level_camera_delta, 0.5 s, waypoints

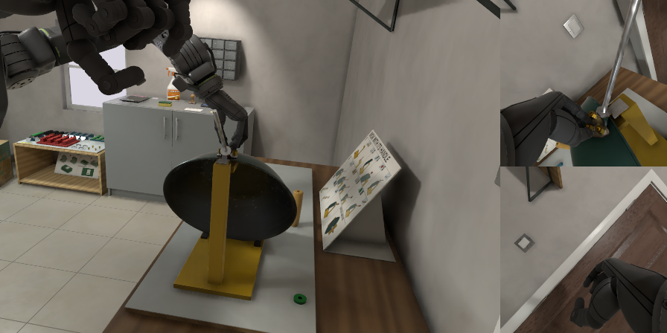R -61 29 264, 63 77 -10, 76 -64 -11, 11, tips 14 23 91, 14 56 92, 5 36 62, -8 34 55, -17 33 50. L -26 225 759, 0 100 0, -99 0 15, 0, tips 12 -33 104, 19 -49 107, 3 -43 103, -10 -39 102, -23 -41 92. Base. Camera 538, 3 33 94, 100 -8 0

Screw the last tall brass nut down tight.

R500500500501500500501t500500500i501499500m500500500r500500500l500500499 L500500500500524500499t506487495i498514495m500500500r500500500l500499500 B500500500
